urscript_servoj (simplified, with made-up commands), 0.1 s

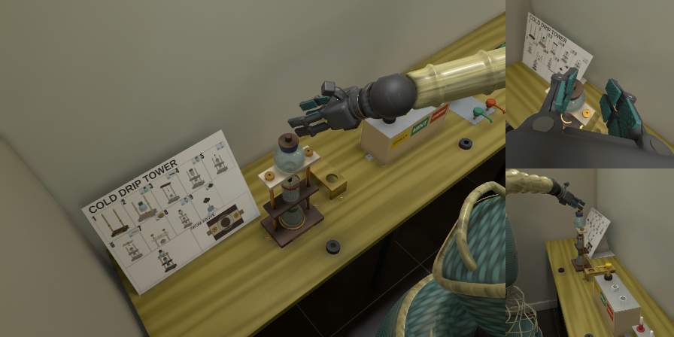R joints 151 36 65 125 92 38 59, 608 71 1205, 63 52 -58, 64 -77 0, 51. Torso joints 481. Camera -29 366 1885, 62 -14 -77, -35 -93 -10
servoj([2.6319, 0.6216, 1.1320, 2.1765, 1.6075, 0.6658, 1.0375])
rq_move(139)
set_torso([0.481])

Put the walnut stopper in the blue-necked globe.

servoj([2.5610, 0.7309, 1.1446, 2.1389, 1.7353, 0.6433, 0.7356])
